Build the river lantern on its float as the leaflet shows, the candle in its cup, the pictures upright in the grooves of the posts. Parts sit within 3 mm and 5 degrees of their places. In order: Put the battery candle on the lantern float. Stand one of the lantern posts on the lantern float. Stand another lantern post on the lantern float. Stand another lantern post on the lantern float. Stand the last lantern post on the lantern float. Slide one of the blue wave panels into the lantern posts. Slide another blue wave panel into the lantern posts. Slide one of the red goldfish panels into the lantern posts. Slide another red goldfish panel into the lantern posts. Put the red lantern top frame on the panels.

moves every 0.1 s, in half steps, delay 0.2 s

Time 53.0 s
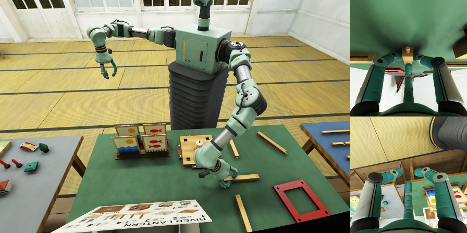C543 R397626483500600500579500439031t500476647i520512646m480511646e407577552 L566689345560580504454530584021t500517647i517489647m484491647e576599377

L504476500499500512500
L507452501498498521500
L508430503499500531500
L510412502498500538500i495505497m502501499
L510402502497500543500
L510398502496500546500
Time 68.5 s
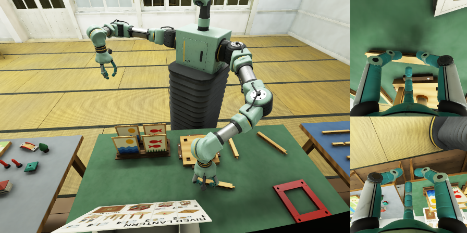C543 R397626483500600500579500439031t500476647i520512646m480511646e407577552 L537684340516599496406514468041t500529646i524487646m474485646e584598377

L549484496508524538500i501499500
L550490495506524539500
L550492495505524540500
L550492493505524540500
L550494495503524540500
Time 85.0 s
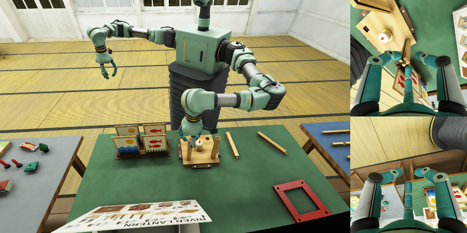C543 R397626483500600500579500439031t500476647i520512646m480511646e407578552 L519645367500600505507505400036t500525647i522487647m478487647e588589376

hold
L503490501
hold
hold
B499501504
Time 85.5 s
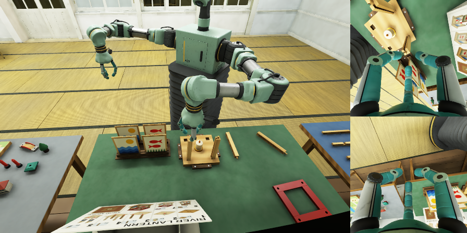C543 R397626483500600500579500439031t500476647i520512646m480511646e407578552 L519635367501600505507505400036t500526647i522487647m478487647e588582377

B497505515
B494510532
B490514548
B487518561
B486520569
B485521573
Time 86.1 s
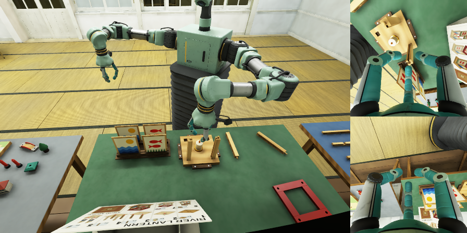C543 R403627471501600500584499446031t500476647i520511646m480511646e408577541 L533635366501600505515505401036t500526647i522487647m478487647e603582380

B485521571
B486520565
B489516555
B492512541
B495507524
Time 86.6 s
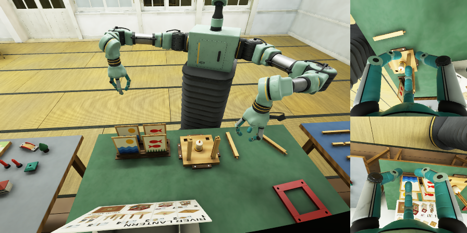C543 R430626438500600500595500468031t500476647i520511646m480511646e417577507 L583635368499600505538506408036t500526647i522487647m478487647e645582398

hold
hold
hold
hold
hold
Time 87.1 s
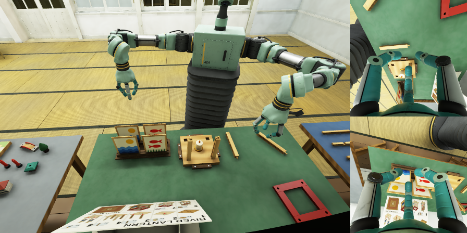C543 R440626429500600500597500476031t500476647i520511646m480511646e421578496 L598635371498600505546506411036t500526647i522487647m478487647e657582407

hold
L518506505503506503500t500506500i505497500m495497500
L531518510507514506500
L551534516511524510500
L566544521514530516500i502499500m498499500
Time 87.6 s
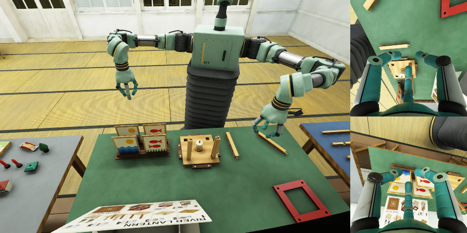C543 R440626429500600500597500475031t500476647i520511646m480511646e421578496 L598635371498600505546505411036t500526647i523487647m478487647e658582407

L578552522515534519500
L585554523516536521500
L588556524516538521500
R501498502 L586556525514540522500
L585556523514538522500
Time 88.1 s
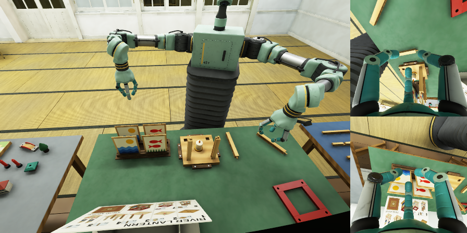C543 R440626429500600500597500475031t500476647i520511646m480511646e421578496 L609643374491598515528517405047t500531647i527484647m473484647e668588413

L583558524513538525500
L586558525513536525500
L586558525512536527500
L584558526510536528500
L581560525509536529500
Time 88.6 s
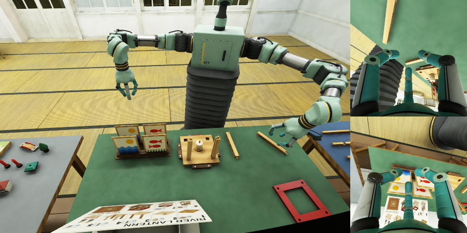C543 R440626429500600500597500475031t500476647i520511646m480511646e421578496 L628656380480593531494530405047t500531647i527484647m473484647e678593421

L579564524509536529500
L573566522509534529500
L560562517508530527500
L543556513506524524500
L526542508504518518500
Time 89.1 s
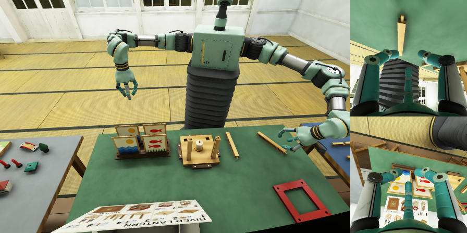C543 R440626429500600500597500475031t500476647i520511646m480511646e421578496 L644669385471585544464533413047t500531647i527484647m473484647e680598424

L514528507500512511500
L504514505
hold
L499500503500500500500
hold
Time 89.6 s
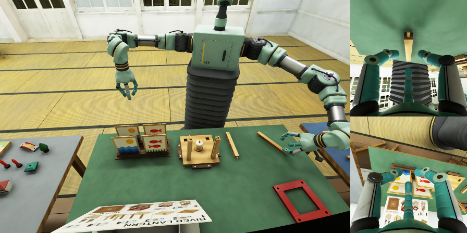C543 R440626429500600500597500475031t500476647i520511646m480511646e421578496 L650678387467580550449530419047t500531647i527484647m473484647e677603422

hold
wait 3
L499496503
hold
L499496503
hold
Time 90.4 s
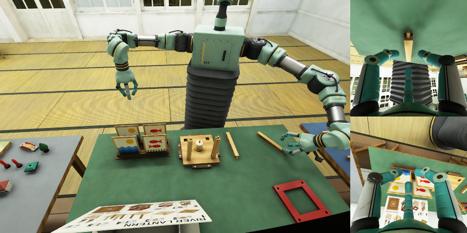C543 R440626429500600500597500475031t500476647i520511646m480511646e421578496 L650678387467580550449530419047t500531647i527484647m473484647e677603422

hold
L498510505t500494500i496503500m505503500
L495524509
L493540514t500494500i496503500
L493546514t500494500i495502500m505503500
L492544512t500494500i495502500m505503500
L493536510t500494500i495502500
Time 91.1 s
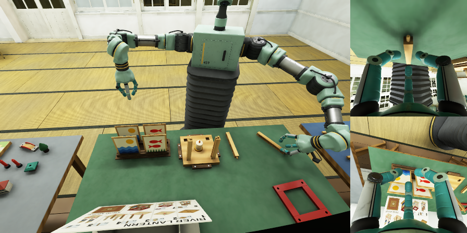C543 R440626429500600500597500475031t500476647i520511646m480511646e421578496 L649683388467580550449530419036t500525647i523487647m477487647e676605422

L497522508t500494500i496503500m505503500
Lt500494500i496503500m505503500
Lt500497500i496503500m505503500
Lt500500499i500500499m505503500
Lt500497499i497502499m502502499
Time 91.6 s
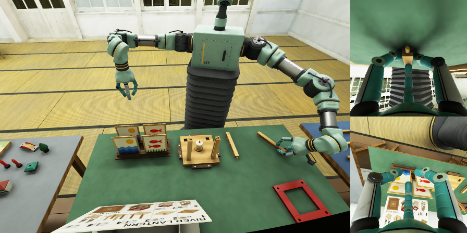C543 R440626429500600500597500475031t500476647i520511646m480511646e421578496 L649689389467580550449530419021t500517647i518489647m484491647e675609422

Lt500494498i495504497m504503497
hold
L501500502
Lm503502499
L501496502
L500480504493500494500
L498460505484500490500
L496430506473500484500
L497408508467500480500
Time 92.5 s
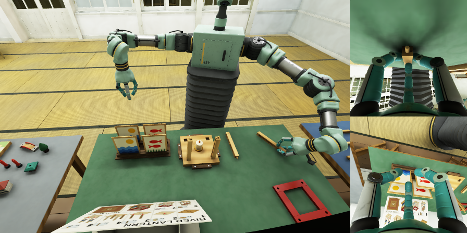C543 R440626429500600500597500475031t500476647i520511646m480511646e421578496 L649689389467580550449530419019t500516647i517489647m486492646e676609422

L495394509461500476500
L495388509458500475500
L493386510457500473500
L495386509459500472500
L495386509459498472500
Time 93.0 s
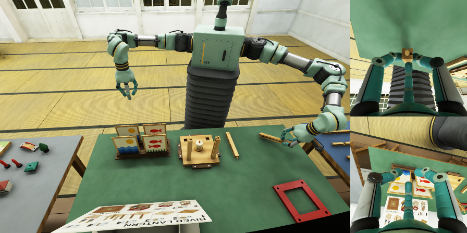C543 R440626429500600500597500475031t500476647i520511646m480511646e421578496 L648674389479592533453519414017t500516647i517488647m488494645e689596434

L490388511463496475500
L464396518474488481500
L431408527486480489500
L397434535496474495500
L377460542500470500500
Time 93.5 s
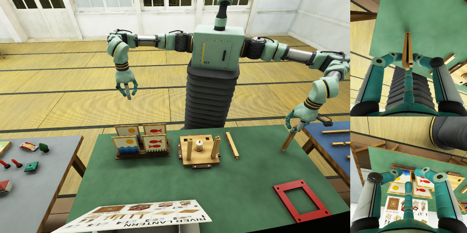C543 R440626429500600500597500475031t500476647i520511646m480511646e421578496 L647649391498600502457501410017t500516647i517488647m489494645e695588442

L367480545502470499500
L364492548502470499500e429502409
L362496549500470500500
L362498549500468500500
L361498547500468500500
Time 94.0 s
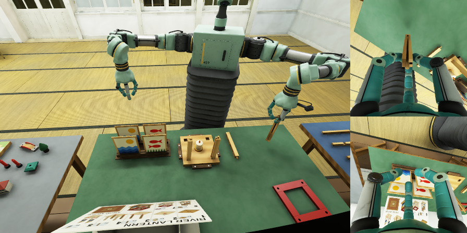C543 R440627429500600500597500475031t500476647i520511646m480511646e421578496 L623640398501600500476500403016t500515647i517488647m489494645e685587429

L361498543500468500500
L361498536501468502500
L360498530501468502500t500496498i497505498m501500499
L358500520501468502500
L357498514500470500500
